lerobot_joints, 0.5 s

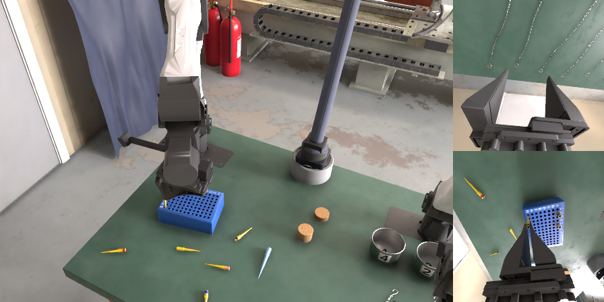R joints 29 -1 114 68 92 -72, 298 -225 87, 0 -5 -100, -98 -19 1, 6. L joints 1 26 73 82 91 -1, 398 296 120, -2 2 -100, 4 100 2, 75. Camera 767 165 730, -67 -35 -66, -46 89 0
{"right_j1.pos": 28.9, "right_j2.pos": -1.0, "right_j3.pos": 114.0, "right_j4.pos": 68.5, "right_j5.pos": 92.5, "right_j6.pos": -72.0, "right_grip.pos": 8, "left_j1.pos": 1.5, "left_j2.pos": 26.1, "left_j3.pos": 72.8, "left_j4.pos": 82.5, "left_j5.pos": 91.2, "left_j6.pos": -1.0, "left_grip.pos": 100}

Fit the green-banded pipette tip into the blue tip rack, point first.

{"right_j1.pos": 28.9, "right_j2.pos": -0.5, "right_j3.pos": 117.1, "right_j4.pos": 65.0, "right_j5.pos": 92.5, "right_j6.pos": -72.0, "right_grip.pos": 6, "left_j1.pos": 1.5, "left_j2.pos": 26.1, "left_j3.pos": 72.8, "left_j4.pos": 82.5, "left_j5.pos": 91.2, "left_j6.pos": -1.0, "left_grip.pos": 100}
